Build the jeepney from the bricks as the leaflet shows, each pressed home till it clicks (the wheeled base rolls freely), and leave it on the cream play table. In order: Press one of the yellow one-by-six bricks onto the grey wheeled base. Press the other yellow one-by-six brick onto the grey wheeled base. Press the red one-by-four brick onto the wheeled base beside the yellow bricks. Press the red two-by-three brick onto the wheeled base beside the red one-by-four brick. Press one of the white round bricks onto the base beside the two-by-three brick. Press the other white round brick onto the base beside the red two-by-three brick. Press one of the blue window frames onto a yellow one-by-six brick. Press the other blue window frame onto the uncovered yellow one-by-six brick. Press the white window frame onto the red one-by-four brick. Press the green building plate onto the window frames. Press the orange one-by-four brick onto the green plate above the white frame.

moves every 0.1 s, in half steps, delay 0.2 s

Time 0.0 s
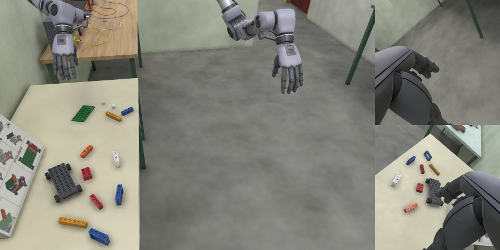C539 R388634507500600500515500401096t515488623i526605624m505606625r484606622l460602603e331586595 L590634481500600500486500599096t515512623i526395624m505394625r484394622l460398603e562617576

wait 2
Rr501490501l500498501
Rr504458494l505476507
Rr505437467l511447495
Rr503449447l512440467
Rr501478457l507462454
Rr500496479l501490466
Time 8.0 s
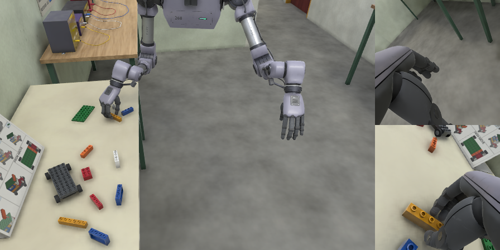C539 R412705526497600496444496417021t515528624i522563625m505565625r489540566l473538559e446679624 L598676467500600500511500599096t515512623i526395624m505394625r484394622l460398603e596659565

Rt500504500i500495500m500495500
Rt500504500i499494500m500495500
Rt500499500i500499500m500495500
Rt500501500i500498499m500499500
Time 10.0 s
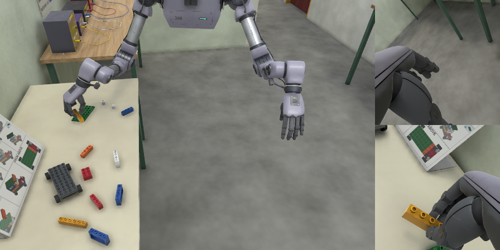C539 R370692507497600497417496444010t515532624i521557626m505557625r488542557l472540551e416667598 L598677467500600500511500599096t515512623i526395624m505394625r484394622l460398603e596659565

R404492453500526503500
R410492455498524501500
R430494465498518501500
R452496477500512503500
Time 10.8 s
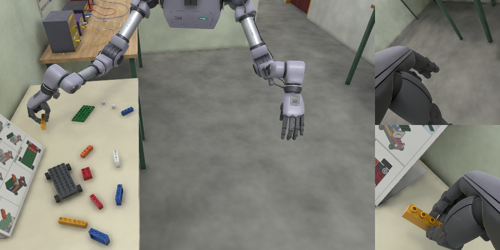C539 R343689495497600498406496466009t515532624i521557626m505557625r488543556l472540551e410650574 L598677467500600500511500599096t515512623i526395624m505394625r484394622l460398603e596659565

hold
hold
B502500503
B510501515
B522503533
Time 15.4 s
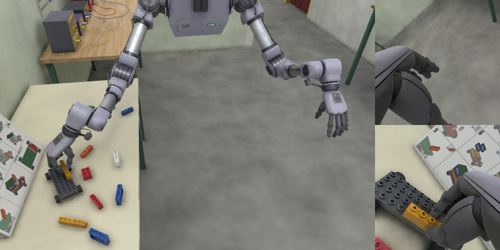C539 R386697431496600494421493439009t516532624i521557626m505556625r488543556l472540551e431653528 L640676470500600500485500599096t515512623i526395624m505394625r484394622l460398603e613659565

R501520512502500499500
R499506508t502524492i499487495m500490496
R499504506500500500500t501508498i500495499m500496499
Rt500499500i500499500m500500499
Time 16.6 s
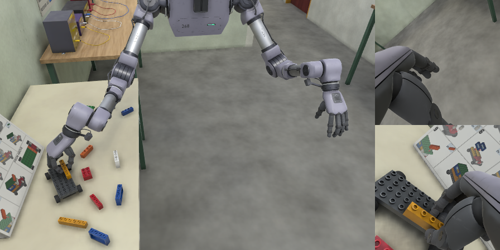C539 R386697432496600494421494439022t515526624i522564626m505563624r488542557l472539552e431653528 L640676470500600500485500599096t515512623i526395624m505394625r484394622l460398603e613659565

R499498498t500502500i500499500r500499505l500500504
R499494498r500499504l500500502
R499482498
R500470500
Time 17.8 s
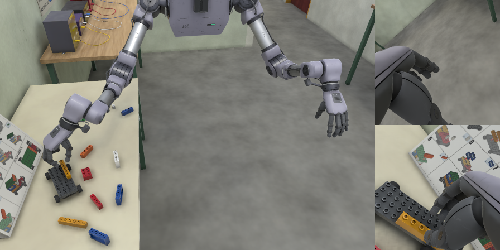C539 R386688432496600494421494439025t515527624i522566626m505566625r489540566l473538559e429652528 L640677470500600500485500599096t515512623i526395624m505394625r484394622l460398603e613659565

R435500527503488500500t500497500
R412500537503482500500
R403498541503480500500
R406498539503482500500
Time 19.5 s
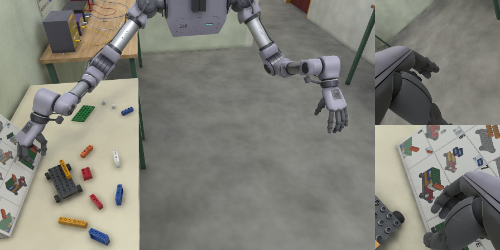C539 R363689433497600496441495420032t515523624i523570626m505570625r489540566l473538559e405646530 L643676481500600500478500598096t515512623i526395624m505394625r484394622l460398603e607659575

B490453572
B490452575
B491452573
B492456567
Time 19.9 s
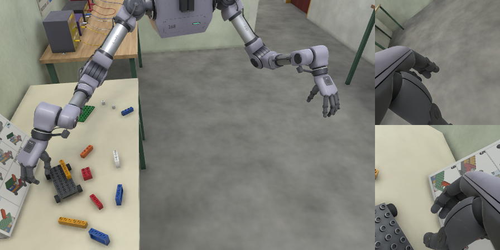C539 R380688407498600496458495409032t515523624i523570626m505570625r489540566l473538559e402646509 L645676510500600500459500591096t515512623i526395624m505394625r484394622l460398603e590659596

B492463557
B493470546
B495479534
B498489519
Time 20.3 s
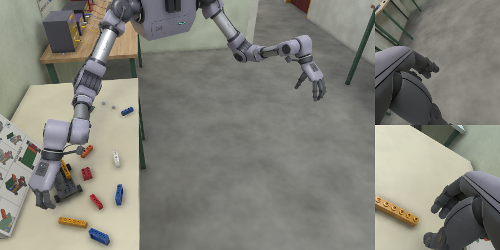C539 R401688385498600495476495403032t515523624i523570626m505570625r489540566l473538559e403646491 L641677537500600500442500582096t515512623i526395624m505394625r484394622l460398603e573659610

hold
hold
hold
hold
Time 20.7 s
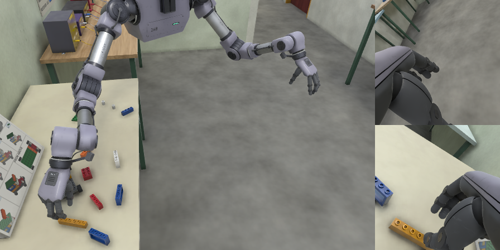C539 R408688380499600495481495402032t515523624i523570626m505570625r489540566l473538559e404646488 L640676544500600500438500579096t515512623i526395624m505394625r484394622l460398603e570659612

hold
hold
hold
hold
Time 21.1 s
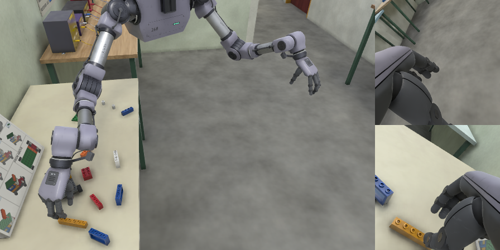C539 R408688380499600495481495402032t515523624i523570626m505570625r489540566l473538559e404646488 L640677544500600500438500579096t515512623i526395624m505394625r484394622l460398603e570659612

R502520499
R503540498
R504548499
R504544499
R502526499500498500500
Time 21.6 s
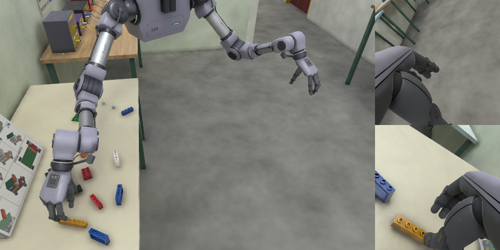C539 R408694380499600495481495402032t515523624i523570626m505570625r489540566l473538559e407647488 L640677544500600500438500579096t515512623i526395624m505394625r484394622l460398603e570659612

R500510500
hold
hold
R500514500
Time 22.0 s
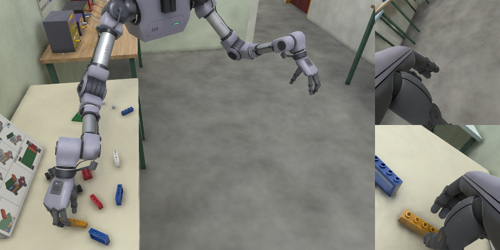C539 R408698380499600495482495402032t515523624i523570626m505570625r489540566l473538559e409647488 L640677544500600500438500579096t515512623i526395624m505394625r484394622l460398603e570659612

R500526500500502500500t500503500i500497500m500498500
R500528500t500506500i499494500m500495500
R500522500t500506500
R500514500t500505500i499494500m500495500
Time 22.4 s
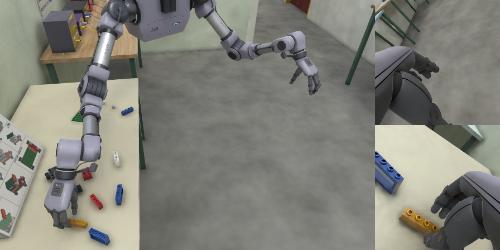C539 R408702380499600495481495402029t515525625i522569626m505569625r489540566l473538559e411647488 L640677544500600500438500579096t515512623i526395624m505394625r484394622l460398603e570659612

R500506500t500504500i499494500m500495500
Rt500504500i499494500m500495500
Rt500505500i499494500m500495500
Rt500500499i500498500m500495500
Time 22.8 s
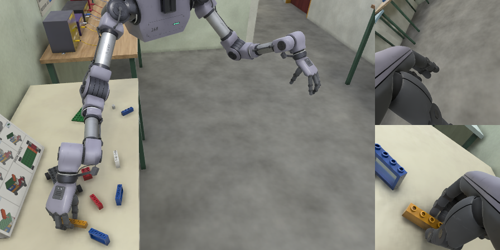C539 R408705380499600495481495402016t515531625i522561626m505563625r489540566l473538559e412647487 L640677544500600500438500579096t515512623i526395624m505394625r484394622l460398603e570659612

Ri500499499m500497500
Rt501513496i499492497m500495497r500500499l500500499
Rt503526491i499487495m500492495r500500497l500500498
R500498500t504533486i499483493m500488493l500500497
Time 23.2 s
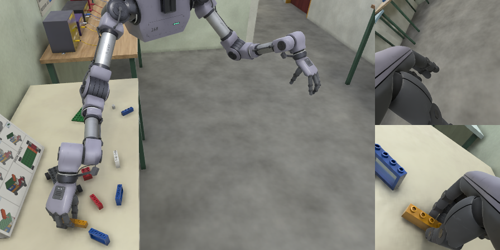C539 R408704380499600495481495402013t515530624i521559626m505559626r489540566l473538559e412647487 L640677544500600500438500579096t515512623i526395624m505394625r484394622l460398603e570659612

R500490500t504531487r500500497
R502478503500502500500m500487493r500500497l500500498
R507462515500508500500l500500498
R515448529500514500500r500500497l500500498
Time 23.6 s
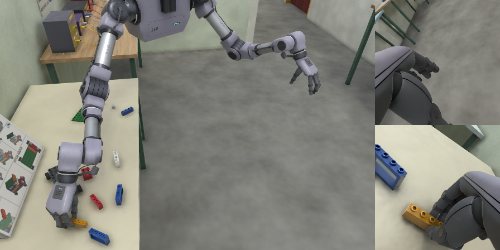C539 R408703380499600495481495402010t514534624i521558625m505559625r489540562l473538556e411648488 L640677544500600500438500579096t515512623i526395624m505394625r484394622l460398603e570659612

R524444547500524500500
R532448561498532501500m500487494r500501497l500501498
R536456570498536501500
R538464572500536500500
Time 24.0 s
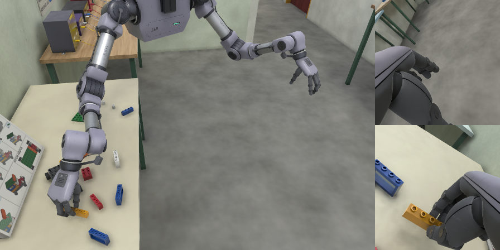C539 R412692387498600495468494406010t514534624i521558625m505559625r489540559l473538554e403652495 L640677544500600500438500579096t515512623i526395624m505394625r484394622l460398603e570659612

R535474566500536500500r500501499l500501498
R532482561500534500500
R526490548500526500500
R517496532502516499500
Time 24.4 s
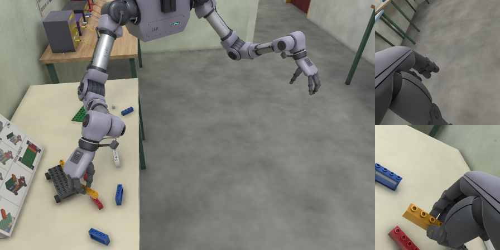C539 R420685402496600494444492417010t514534624i521558625m505559625r488542557l473539552e405658501 L640677544500600500438500579096t515512623i526395624m505394625r484394622l460398603e570659612

R508498514
R501498504501502502500
R500500500
hold
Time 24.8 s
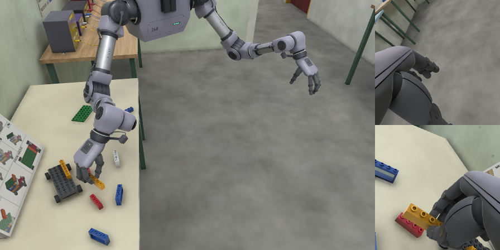C539 R423684408496600494436493423010t514534624i521558625m505559625r488542556l472539551e407660502 L640677544500600500438500579096t515512623i526395624m505394625r484394622l460398603e570659612

B500500499
B500500490
B500500473
B500500455
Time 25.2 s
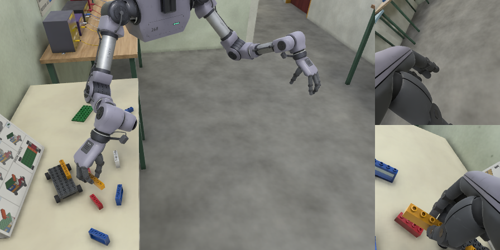C539 R422684408495600494436492424010t514534624i521558625m505559625r488542556l472539551e407660502 L640677543500600500439500579096t515512623i526395624m505394625r484394622l460398603e570659611

B500500444
B500499440
B500499443
B500500455
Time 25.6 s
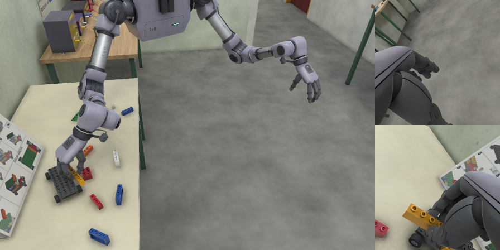C539 R397684415494600495426492433010t514534624i521558625m505559625r488542556l472539551e393660512 L631677520500600500450500587096t515512623i526395624m505394625r484394622l460398603e571659595

B500500473
hold
hold
hold
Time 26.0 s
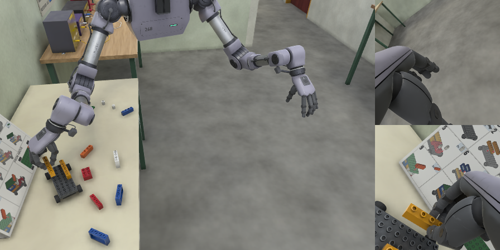C539 R376684424494600496419493442010t514534624i521558625m505559625r488542556l472539551e386660519 L621677501500600500460500592096t515512623i526395624m505394625r484394622l460398603e570659585

hold
hold
R498510501
R497520502500502497500
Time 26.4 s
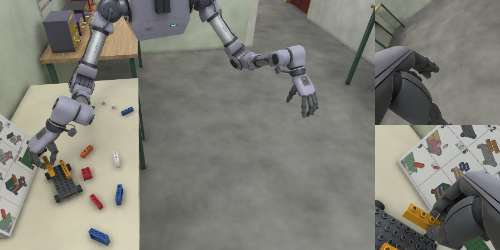C539 R377684424494600496419493442010t514534624i521558625m505559625r488542556l472539551e386660519 L622677501500600500460500592096t515512623i526395624m505394625r484394622l460398603e570659585

R495524504499504496500
R495522504
R498514501499500498500
Rt506530487i499482493r500501499l500501500
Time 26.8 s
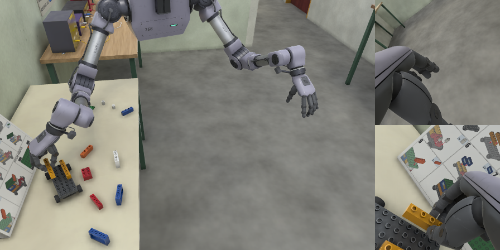C539 R376689425496600495418494443010t514534624i521558625m505559625r488542556l472539551e386661521 L622677501500600500460500592096t515512623i526395624m505394625r484394622l460398603e570659585

R500500500
hold
hold
R500510500
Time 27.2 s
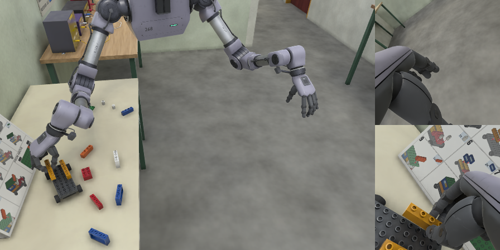C539 R376689425496600495418494443010t516534624i521558626m505558625r488543556l472540551e385661521 L622677501500600500460500592096t515512623i526395624m505394625r484394622l460398603e570659585

R500520500
R500524500
R500522500
R500516500
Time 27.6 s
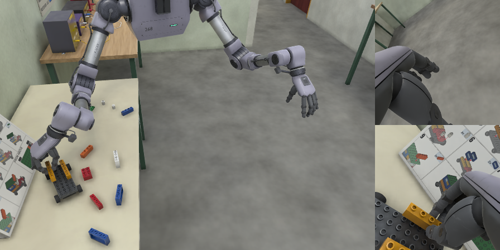C539 R376693425496600495418494443010t516534624i521558626m505558625r488543555l472540551e386662522 L622677501500600500460500592096t515512623i526395624m505394625r484394622l460398603e570659585

R500510500
R500506500
R500506500
R500506500
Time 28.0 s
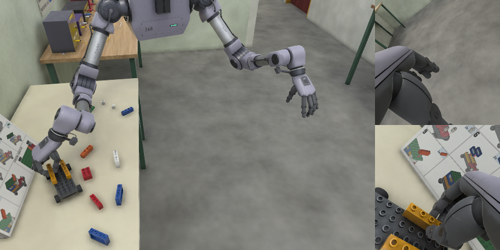C539 R376695425496600495418494443010t516534624i521558626m505558625r488543555l472540551e387662522 L622677501500600500460500592096t515512623i526395624m505394625r484394622l460398603e570659585

R501506502
hold
hold
Rt503530487
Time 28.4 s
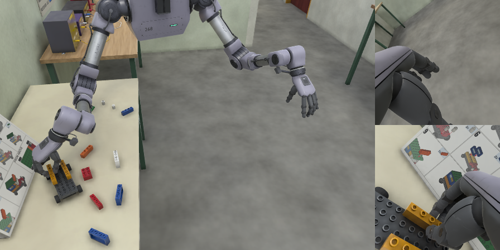C539 R377696425496600495418494443009t516534624i521558626m505558625r488543555l472540551e387662522 L622677501500600500460500592096t515512623i526395624m505394625r484394622l460398603e570659585

hold
hold
R498502501
R498498501
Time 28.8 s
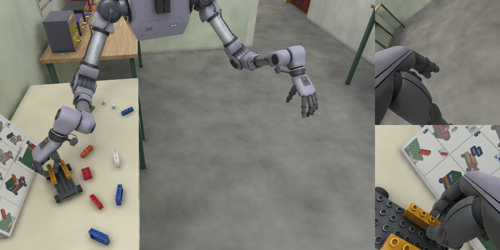C539 R377696425496600495418494443009t515534624i521558626m505558625r488543555l472540551e387662522 L622677501500600500460500592096t515512623i526395624m505394625r484394622l460398603e570659585

R500496500
R500496500500498500500
R502498499500494500500
R501502502500492500500
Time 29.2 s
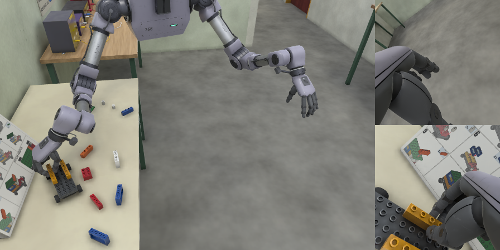C539 R376695425496600495418494442010t515534624i521558626m505558625r488543555l472540551e387662522 L622677501500600500460500592096t515512623i526395624m505394625r484394622l460398603e570659585

R501504502
R500506500
R500506500
R500506500
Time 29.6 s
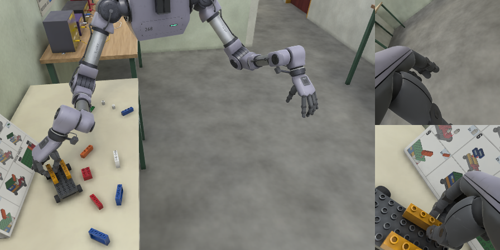C539 R377696425496600495421494440010t515534624i521558626m505558625r488543555l472540551e386662523 L622677501500600500460500592096t515512623i526395624m505394625r484394622l460398603e570659585

hold
R500506503
hold
hold
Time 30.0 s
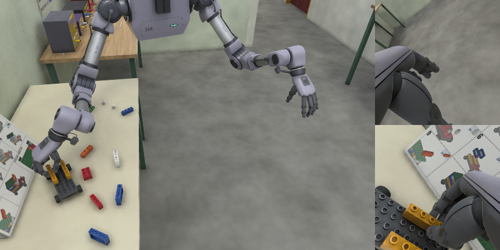C539 R377696425496600495421494440010t514534624i521558626m505558625r488543555l472540551e386662523 L622677501500600500460500592096t515512623i526395624m505394625r484394622l460398603e570659585

hold
R498504501
R498500501
R498496501
hold
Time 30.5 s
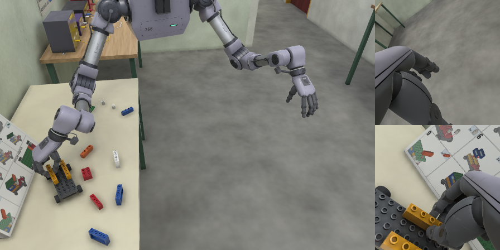C539 R377696425497600495421494440010t514534624i521558626m505558625r488543555l472540551e386662523 L622677501500600500460500592096t515512623i526395624m505394625r484394622l460398603e570659585

R500498500500504500500
R500500500500506500500
R503504500
R500506500500502500500
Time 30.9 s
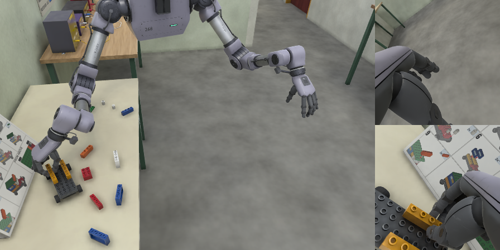C539 R376695425496600495419494441010t514534624i521558626m505558625r488543555l472540551e386662522 L622677501500600500460500592096t515512623i526395624m505394625r484394622l460398603e570659585

R500506500
R500506500
hold
hold
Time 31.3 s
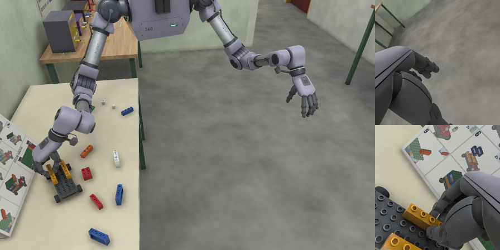C539 R377696425496600495419494442010t514534624i521558626m505558625r488543555l472540551e387662522 L622676501500600500460500592096t515512623i526395624m505394625r484394622l460398603e570659585

hold
R501514504502500499500
R502522506t505530487
R504528509503500498500
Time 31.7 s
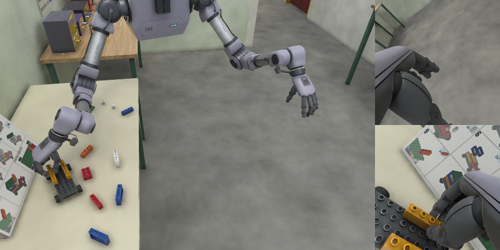C539 R377696425496600495419494442010t514534624i521558626m505558625r488543555l472540551e387662522 L622677501500600500460500592096t515512623i526395624m505394625r484394622l460398603e570659585

R506530511
R504532512504500499500
R504530512
R502518509503500500500
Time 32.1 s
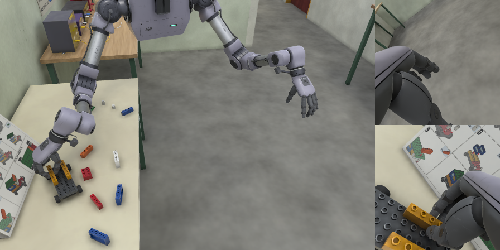C539 R377697424497600495419494442009t515534624i521558626m505558624r488543555l472540551e387663523 L621677501500600500460500592096t515512623i526395624m505394625r484394622l460398603e570659585

R499506506t503523491i499487495m500490496
R499506506500500500500t501508498i500495499m500497499
R500506503t500499500i500500499m500500499
Ri500501500
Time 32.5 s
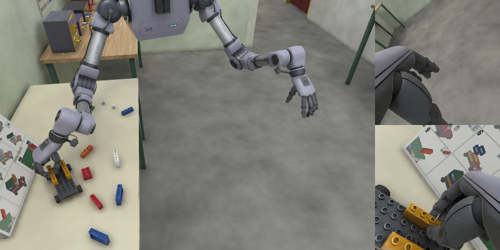C539 R377697425497600496419495442010t515534624i521558626m505559625r488543555l472540551e387663522 L621677501500600500460500592096t515512623i526395624m505394625r484394622l460398603e570659585

Rm500501500
Rt500500499i500501500m500501500
Rt500497500i500502500m500503500
Rt500494500i501508499m500507500r500499503l500499502
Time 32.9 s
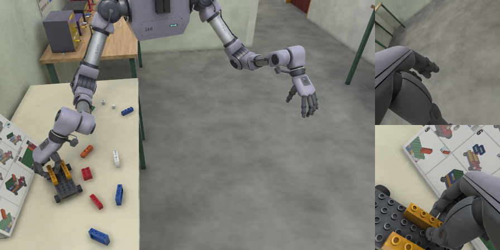C539 R377697425497600495419494442014t515532624i522560626m505560625r488543555l472540551e387663523 L622677501500600500460500592096t515512623i526395624m505394625r484394622l460398603e570659585

Rt500493500r500498506l500499504
Ri500504500m500503501r500498507l500499504
Rr500498506l500499505
R500498500t501501500i500499500r500499504l500499504
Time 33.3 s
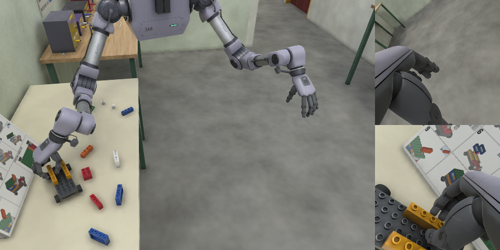C539 R377697425497600495419494442026t515526624i522567625m505567625r488541560l473539554e387663523 L622676501500600500460500592096t515512623i526395624m505394625r484394622l460398603e570659585

R499494498t501502501r500500503l500499504
R499484498r500500502
R499472498t500502500
R500460500
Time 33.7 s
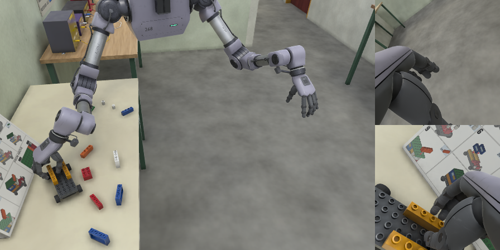C539 R377697425497600495419494442025t515526624i522566625m505566625r489540565l473538559e387662522 L622676501500600500460500592096t515512623i526395624m505394625r484394622l460398603e570659585

R500458500
R500472500
hold
hold
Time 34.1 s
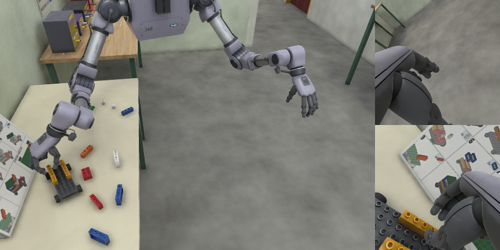C539 R376689425497600495419494442024t515528624i522567625m505566625r489540566l473538560e385661521 L622677501500600500460500592096t515512623i526395624m505394625r484394622l460398603e570659585

hold
R514500492t500496500i500504500m500504500
R532500483500498500500
R558500471500494500500
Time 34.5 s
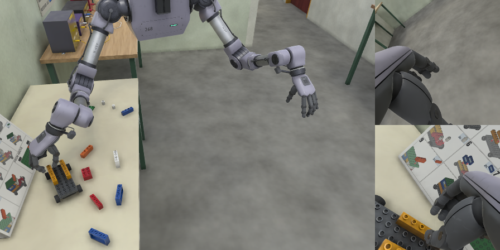C539 R377688424497600495419494442025t515527624i522567625m505567625r489540566l473538560e386661520 L621677501500600500460500592096t515512623i526395624m505394625r484394622l460398603e570659585

R576502462500492500500
R589500455501492502500
R595500450501492502500
R598500447502492499500
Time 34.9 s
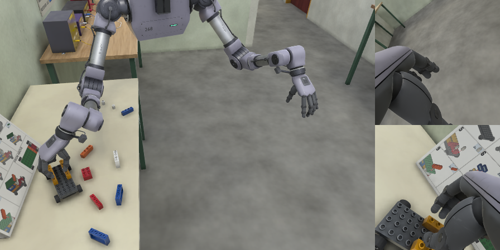C539 R392689417497600496422495438031t515524624i523570625m505570625r489540566l473538560e402662513 L622677501500600500460500592096t515512623i526395624m505394625r484394622l460398603e570659585

R597500449500492500500
R590506453501492502500
R581516458500492500500
R561532468500494500500
